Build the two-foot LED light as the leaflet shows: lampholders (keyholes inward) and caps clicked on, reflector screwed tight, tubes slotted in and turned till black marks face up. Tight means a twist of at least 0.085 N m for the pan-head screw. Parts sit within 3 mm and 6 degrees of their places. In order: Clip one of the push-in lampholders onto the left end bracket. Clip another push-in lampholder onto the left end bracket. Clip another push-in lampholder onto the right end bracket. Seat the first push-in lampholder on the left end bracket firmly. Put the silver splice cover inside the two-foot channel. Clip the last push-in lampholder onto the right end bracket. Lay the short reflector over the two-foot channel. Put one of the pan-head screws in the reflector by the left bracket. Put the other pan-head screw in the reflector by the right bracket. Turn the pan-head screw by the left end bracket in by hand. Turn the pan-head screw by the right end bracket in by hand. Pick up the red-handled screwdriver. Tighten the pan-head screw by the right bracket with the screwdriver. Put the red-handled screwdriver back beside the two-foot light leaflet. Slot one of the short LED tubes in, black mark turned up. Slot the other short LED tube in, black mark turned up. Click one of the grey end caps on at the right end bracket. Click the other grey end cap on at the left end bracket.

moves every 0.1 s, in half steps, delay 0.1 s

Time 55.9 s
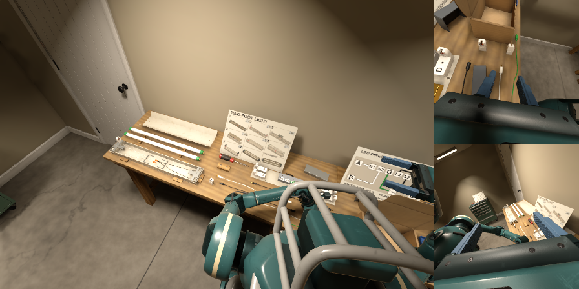C550 R635629333414511550551516585110e682694278 L634739336566567466456498410045e527715341

B500473495
B501474495
B501475496
B500477496
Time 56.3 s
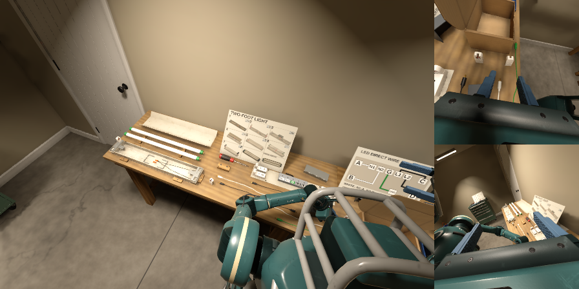C550 R647629328415511551552516584110e693694273 L647739331566567465454499411045e539715339

B500479496
B500481496
B500482497
B500483498
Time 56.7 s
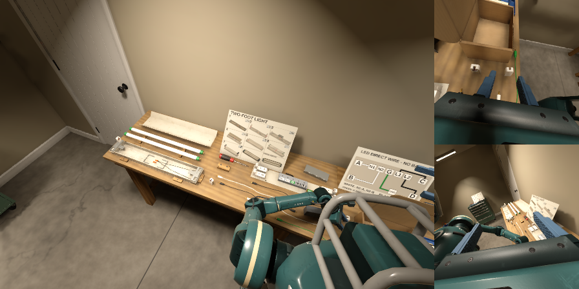C550 R656629324415511552553516583110e701694269 L656739327565567465453498412045e548715336

B500485498
B500487498
B500490498
B500491498
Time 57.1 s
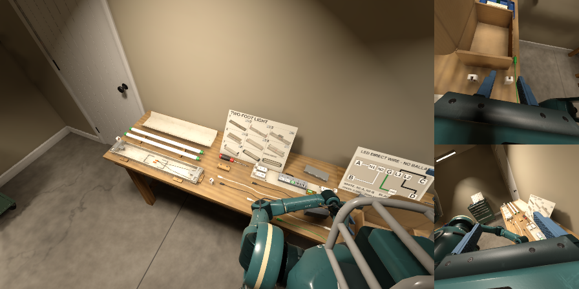C550 R662629322416511552554516583110e707694266 L662739325565567464453498412045e554715334

B500493498
B500495499
B500497500
hold
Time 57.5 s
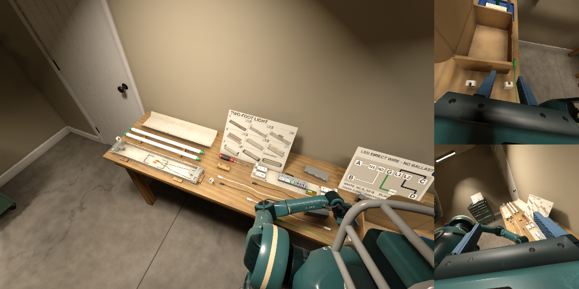C550 R665629320416511553554516583110e709694265 L665739323565567464453498412045e556715334

hold
hold
L498510494500492500500
L499520488500484500500
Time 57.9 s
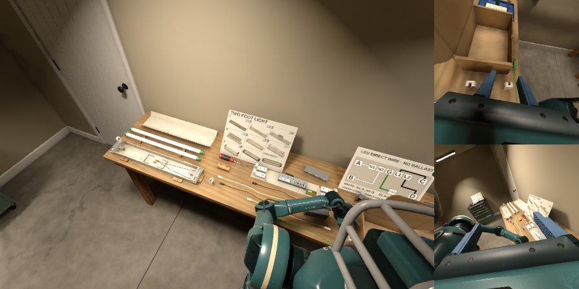C550 R665629321416511553554516583110e709694265 L665739323566567465454499411045e556716333

L497526482502478500500
L499528484502476498500
L499524486502478498500
L498518490500484500500
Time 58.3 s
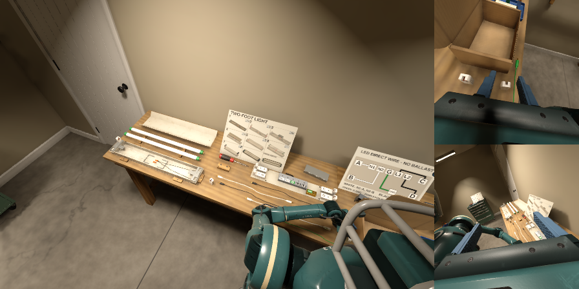C550 R665629321416511553554516583110e709694265 L664745320571567477469500405045e552721329

L498508494
L500502498500498500500
L500500500
hold
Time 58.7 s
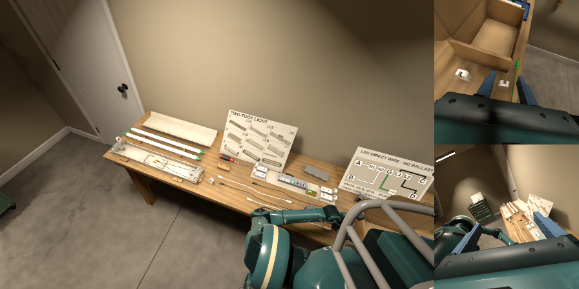C550 R665629321416511553554516583110e709694265 L664746319571567480473500404045e551722328

L500504500
L500518500
L500532498
L500540498
L500542500
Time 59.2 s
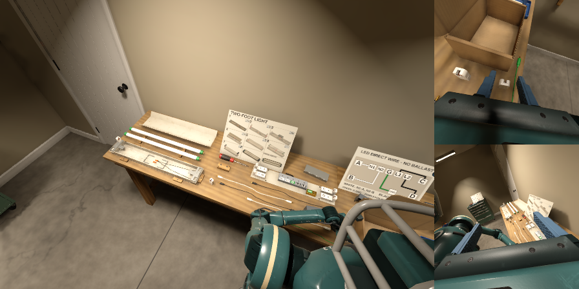C550 R665629321416511553554516583110e709694265 L664751319571567479473500404045e551724326

L500536500
L500526500
L500514500
hold
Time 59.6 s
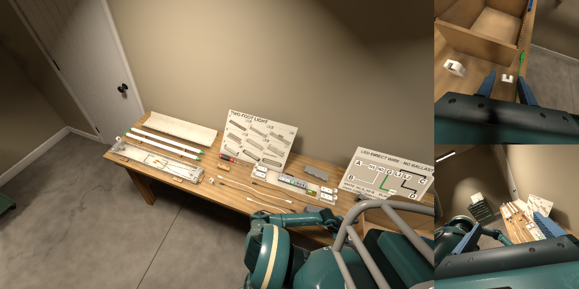C550 R665629321416511553554516583110e709694265 L664758319571567479472500404045e550725324

hold
L500500500500500500460
L500500500500500500460
L500500500500500500460
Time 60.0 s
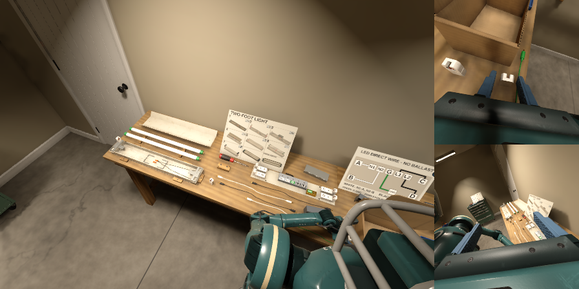C550 R665629321416511553554516583110e709694265 L664758319571567479472500404035e550725324

L500500500500500500465
hold
hold
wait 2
R518520497496506498460 L500480500
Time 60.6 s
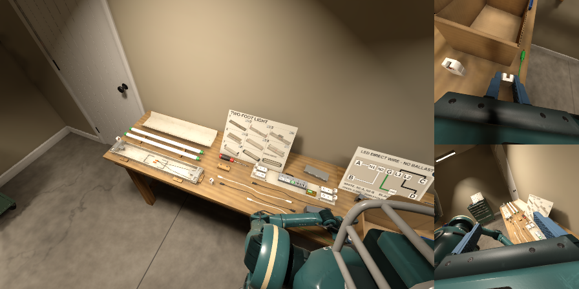C550 R665629321416511553554516583110e709694265 L664758319571567479472500404025e550725324

R540542494494514496460 L500458500
R560562491490522494460 L500436500
R573576489488526491460 L500424500
R579582487488528491460 L498422500
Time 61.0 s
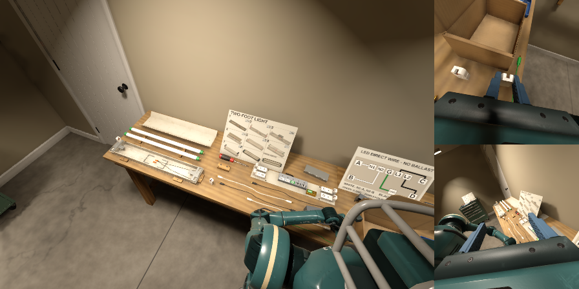C550 R677641319425517564566518573081e709699253 L664746319572567480473500404025e551722328

R579582487488526491460e484538443 L500430498
R579582487486526491462e482536453 L500446500
R579584489486528491500 L500462500
R581584488486528489500 L500482500
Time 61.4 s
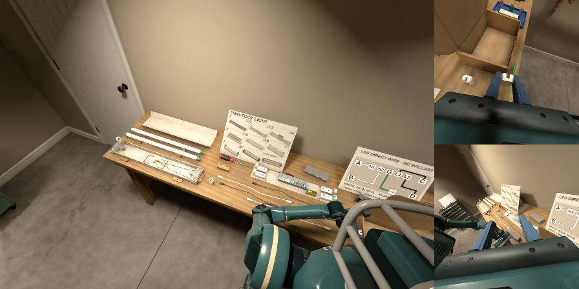C550 R694658316440527575580520557045e705708242 L664734319572567480473500404025e553719331

R581582486486528489500
R581582486486528491500
R579582487486528491500
R579580487486528491500 L500500500
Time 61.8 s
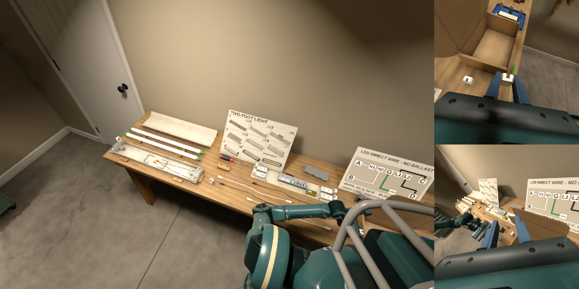C550 R711676313459538583591519537034e701713233 L664733319572567479473500404025e554719331

R581582486486528491500
R581582484488528491500e477520477
R581582484488528489500e477518481
R579580483486528489500e481514481
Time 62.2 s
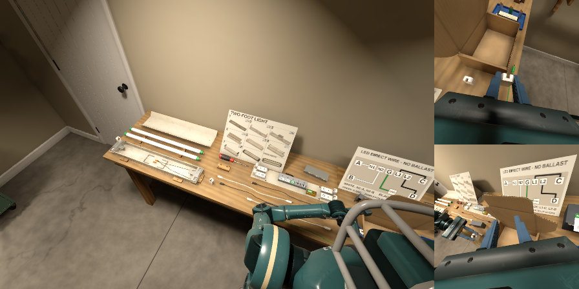C550 R728693310479547585598515516034e696717228 L664733319572567479473500404025e554719331

R579580483486528491500
R581580484488528491500
R581580484488528491500
R581582482486530491500
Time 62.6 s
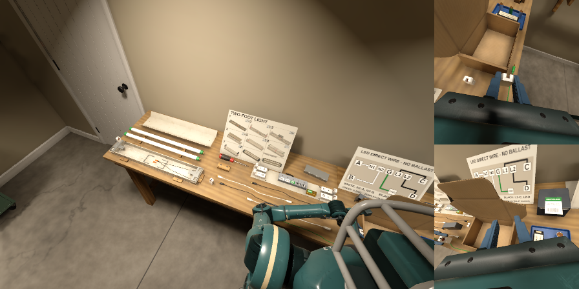C550 R746711306499556583599510495034e693719224 L664733319572567479473500404025e554719331

R579580481486528491500
R577576481488528491500e494508504
R573570483490526492500e496508510
R557554488492520494500
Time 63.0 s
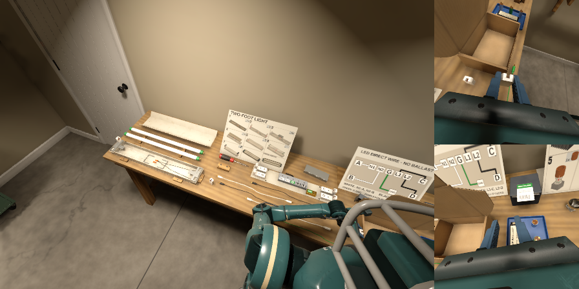C550 R762727302518562576597503474034e692720225 L664733319571567480473500404025e554719331

R538538492494514496500
R520518495496508496500
hold
hold
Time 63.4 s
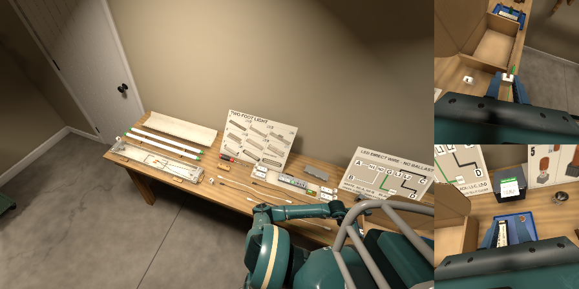C550 R767732301525564573595500468034e692720225 L664733319572567480473500404025e554719331

hold
hold
B500501500
B500504500
B501508500
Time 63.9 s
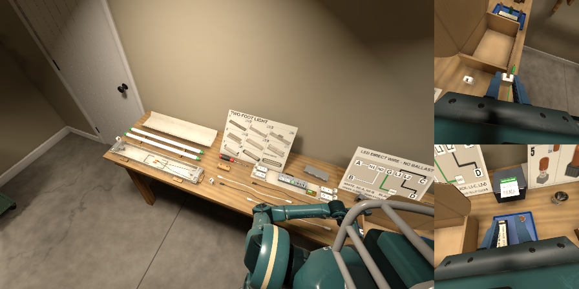C550 R767732301525564573595500468034e691720225 L664733319571567480473500404025e553719332

B501512500
B501515500
B501517499
B502520499
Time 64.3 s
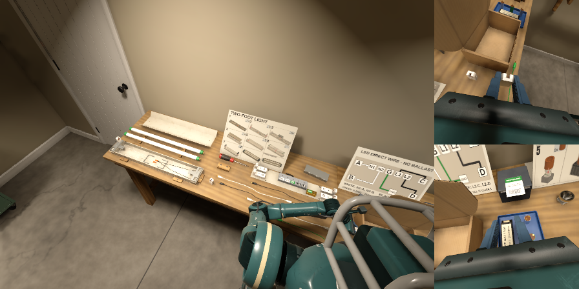C550 R761732303525564573595500468034e686720228 L658733321571567479473500404025e548719334

B502523500
B503526500
B503527499
B503530499
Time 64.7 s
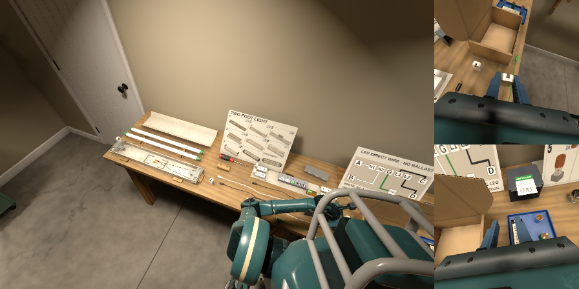C550 R752732308525564573595500468034e676720232 L649733326571567479472500404025e538719339

B502532500
B503535500
B503536499
B503537499
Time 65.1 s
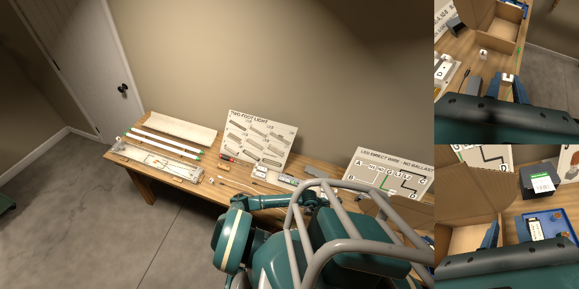C550 R739732314525564573595500468034e663720238 L636733332571567479472500404025e525719345

B503538499
B504539499
B504540499
B503541499
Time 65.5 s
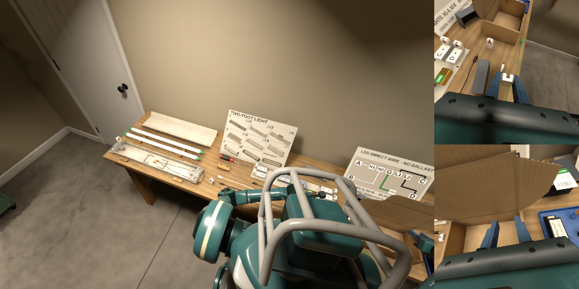C550 R724732320525564572595500468034e648720245 L621733339571567479472500404025e511719353

B503540499
B503540499
B504540500
B504539500
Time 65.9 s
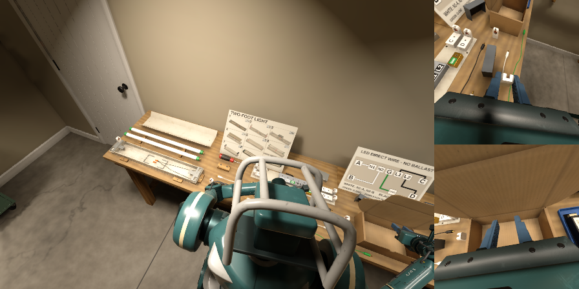C550 R708732327525564572595500467034e632720252 L606733346571567479472500404025e495719360

B503538499
B503537499
R500500500 B503535499
B503533499
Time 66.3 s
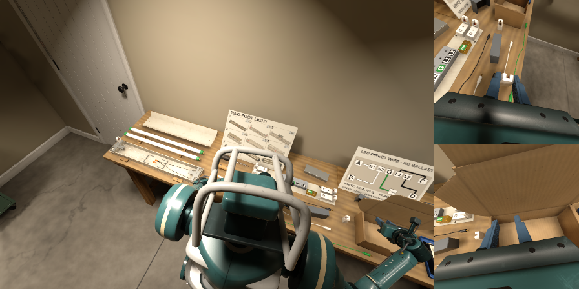C550 R694732334526564572594499467034e618720259 L591733353571567479472500404025e481719367

B503532499
B503530500
B502528500
B502525499
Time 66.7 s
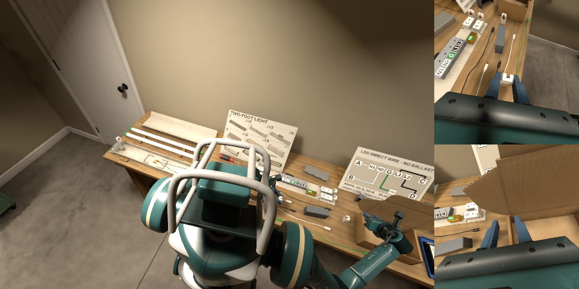C550 R683732340526564572594499467034e607720265 L580733359571567479471500404025e470719373

B502522499
B502519500
B501517500
B501514500
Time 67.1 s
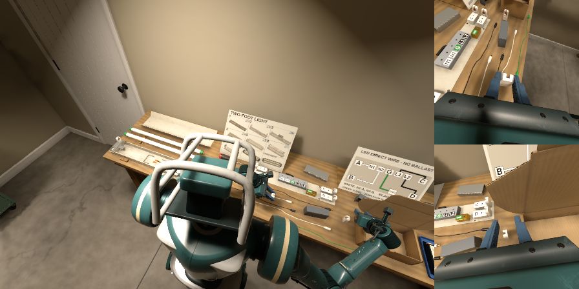C550 R675732343526564572594500467034e599720268 L572733362571567478471500404025e462719377

B501511500
B501507500
B500504500
hold
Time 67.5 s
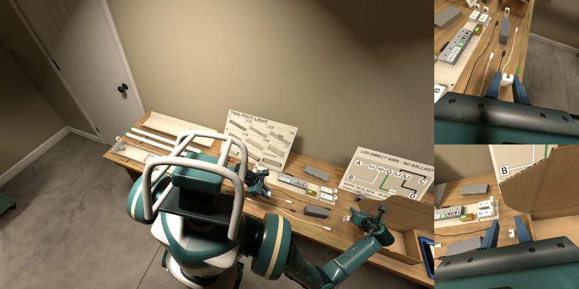C550 R672732345526564572594500467034e596720270 L569733364571567478471500404025e459719378

hold
hold
hold
hold
R500516500
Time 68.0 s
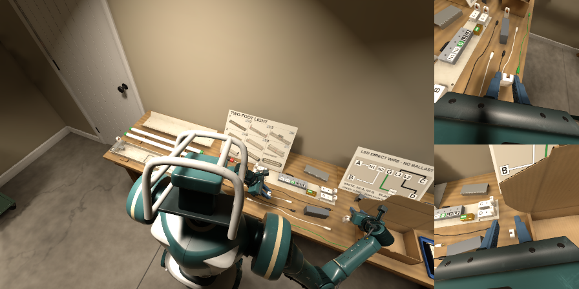C550 R672732345526564572594500467034e596720270 L569733364571567478471500404025e459719378

R502536500
R502552498
R504554498
R504546498
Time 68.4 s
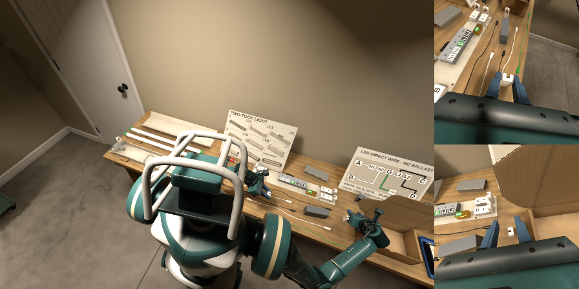C550 R672741344526564572594500467034e594722270 L569733364571567479471500404025e459719378

R502534500
R500516500
hold
hold
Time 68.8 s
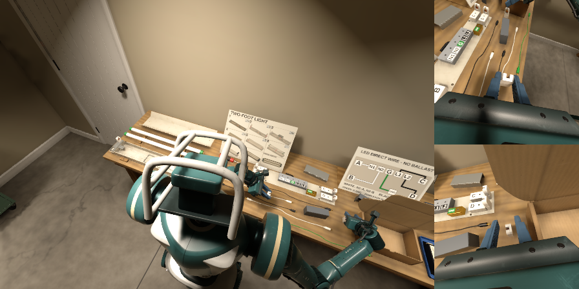C550 R673746344526564572594500467034e593723271 L569733364571567478471500404025e459719378

hold
R500516500500502502500
R498530500
R498538500500502500500e488512509
R498536500e488512509
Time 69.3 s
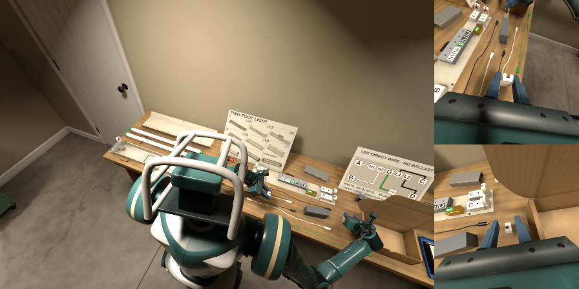C550 R672750344526564572594500466034e591724272 L569733364571567479471500404025e459719378

R498530500e492508508
R500522500
R498520500
R498518500502500504466
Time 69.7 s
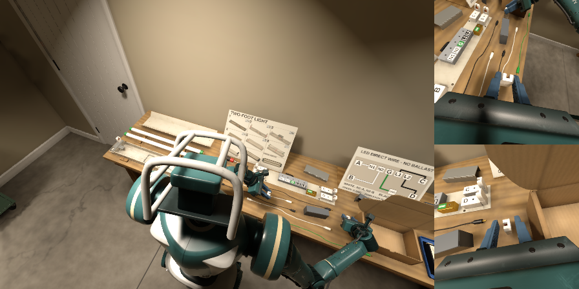C550 R673754344528564571594498465034e590725272 L569733364571567479471500404025e459719378

hold
hold
hold
hold
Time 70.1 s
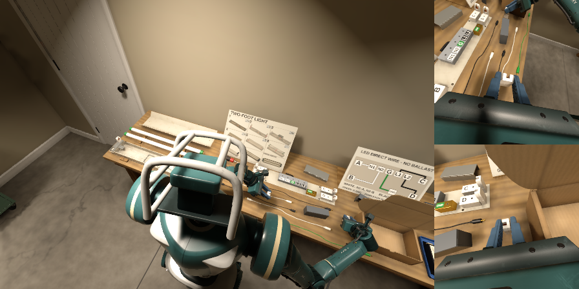C550 R673754344528565571594498465014e591725272 L569733364571567479471500404025e459719378

R496514502
hold
hold
R496494502502500504500
R494472502502500502500
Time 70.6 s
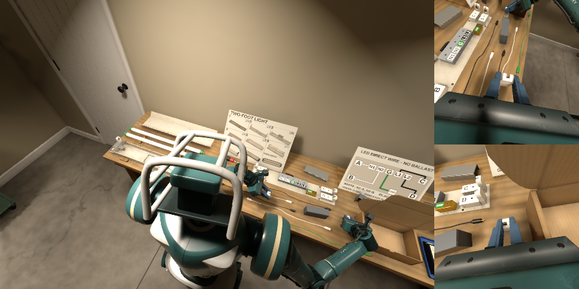C550 R672754344527566570594498466013e591725272 L569733364571567479471500404025e459719378

R486442503502502500500
R472422503e497498484
R460418504e495500484
R452424508500500502500e495500486
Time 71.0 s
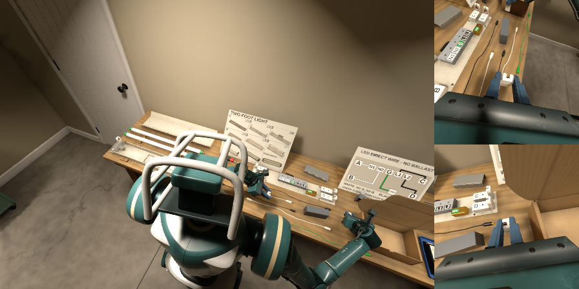C550 R667739345528565571593498464013e590725269 L569733364571567478471500404025e459719378

R452430508
R456438506500502502500
R466452505
R478466503502500502500
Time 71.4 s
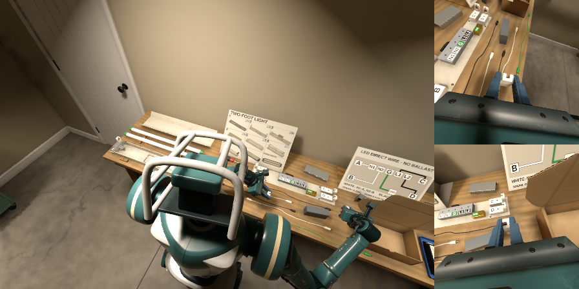C550 R658726346528565570593499463013e589724266 L569733364571567478471500404025e459719378

R490482502
hold
R500500502
hold
hold
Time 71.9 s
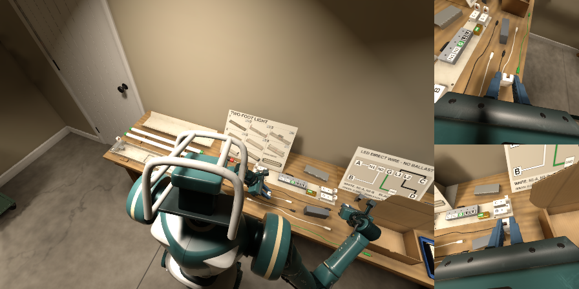C550 R656724346527565571593500464013e590724266 L569733364571567478471500404025e459719378

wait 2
B500501500
B500504500
B500506500
B500508500
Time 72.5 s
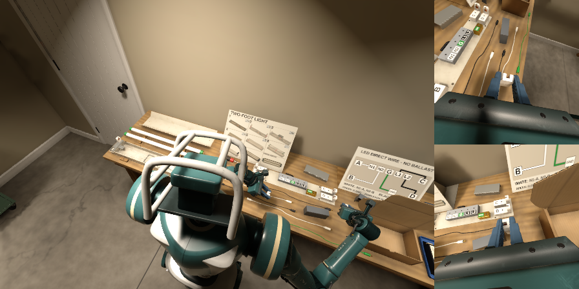C550 R655724347527565571593500464013e588724267 L568733364571567479471500404025e458719379

B500509500
B500511500
B500513500
B500515500
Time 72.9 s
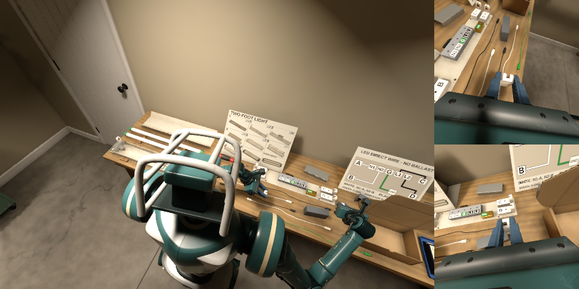C550 R651724349527565571593500464013e584724268 L564733366571567479471500404025e453719380

B500517500
B500518500
B500520500
B500522500
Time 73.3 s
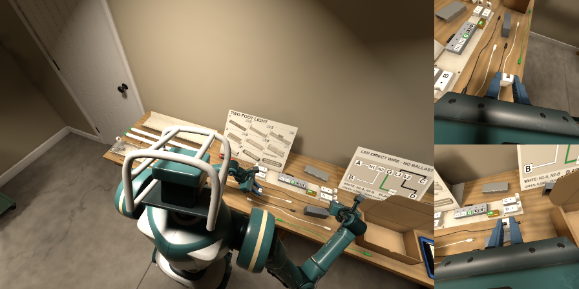C550 R644724351527565571593500464013e577724271 L557733369571567479471500404025e446719383

B500523500
B500525500
B500526500
B500528500
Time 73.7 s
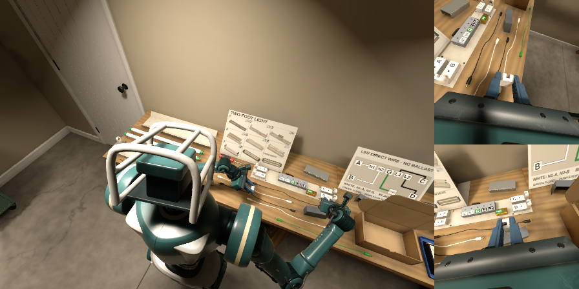C550 R634724355527565571593500464013e567724275 L547733373571567479471500404025e436719387

B500529500
B500531500
B500532500
B500534499
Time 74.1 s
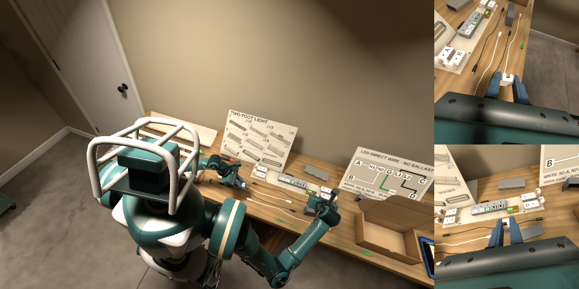C550 R622724360527565571593500464013e555724279 L535733377571567478471500404025e424719392

B500535499
B500535500
B500536500
B501537500
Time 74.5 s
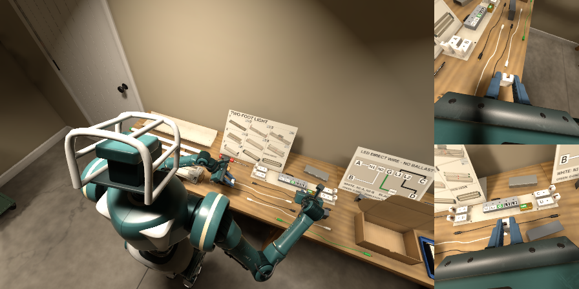C550 R608724365528565571593500464013e541724285 L521733383571567478471500404025e410719397

B501538500
B500539500
B500539500
B500540500
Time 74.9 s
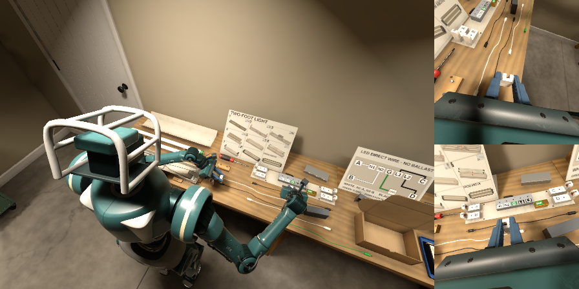C550 R593724371528565571593500464013e526724291 L505733389571567478471500404025e395719403

B500540500
B500541500
B500541500
B500542500
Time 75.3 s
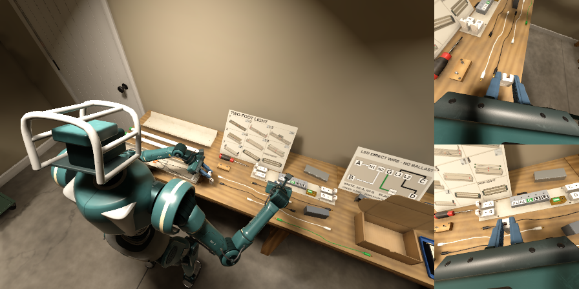C550 R576724378528565571593500464013e509724297 L489733395571567478471500404025e379719410

B500542500
B500542500
B500541500
B500541499
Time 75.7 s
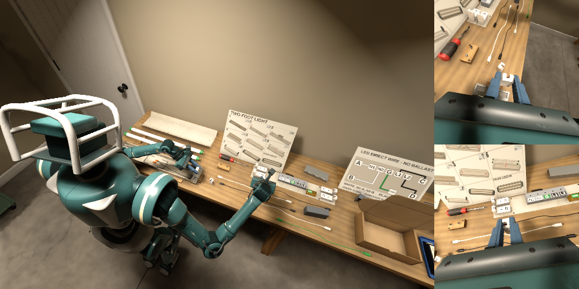C550 R560724384528565571593500464013e493724304 L472733402571567478471500404025e362719416

B500542499
B500541500
B500541500
B500540500
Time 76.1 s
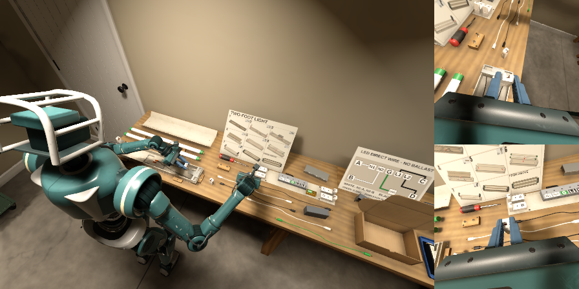C550 R543724390528565571593500463013e476724310 L456733408571567478471500404025e346719423

B500539500
B500539500
B500539500
B500538500
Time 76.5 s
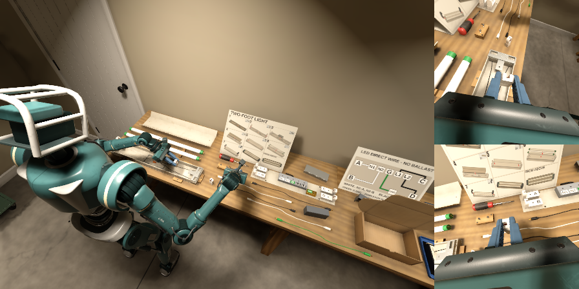C550 R528724397528565571593500463013e461724316 L441733414571567478471500404025e330719429

B500536500
B501535500
B501535500
B500534500
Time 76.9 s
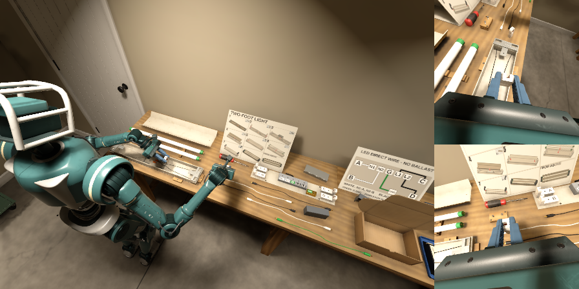C550 R514724402528565571593500463013e446724322 L426733420571567478471500404025e316719435

B500533500
B500531500
B500529500
B500529500
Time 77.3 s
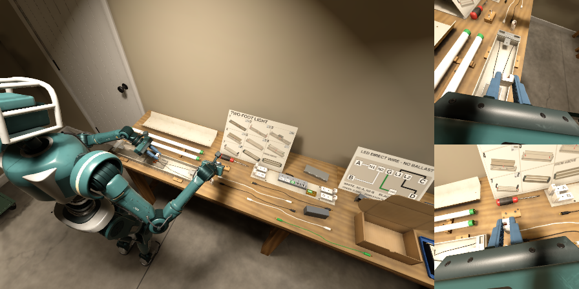C550 R501724407528565571593500463013e434724327 L414733425571567478471500404025e303719440

B500527500
B500526499
B500524499
B500522500
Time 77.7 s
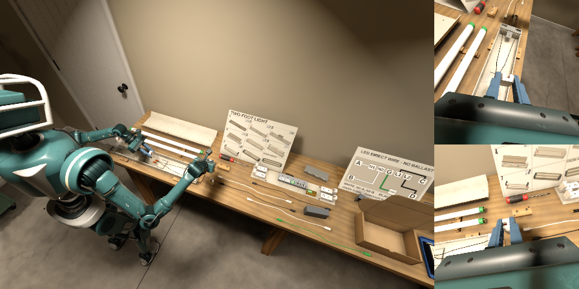C550 R491724411528565571593500463013e423724331 L403733429571567478471500404025e293719444

B500521501
B500519500
B500517500
B500516500
